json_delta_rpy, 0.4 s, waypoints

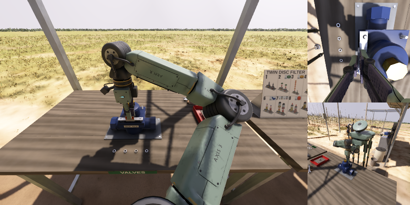R 582 104 158, 0 0 -100, 100 0 0, 3. Base. Camera 244 -1 465, 81 -1 -58, -1 -100 0

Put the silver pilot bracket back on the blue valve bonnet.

{"arm": {"position": {"x": 0.0, "y": 0.1, "z": -11.4}, "rotation": {"roll": 0.0, "pitch": -0.1, "yaw": -0.8}, "grip": 0.00}}
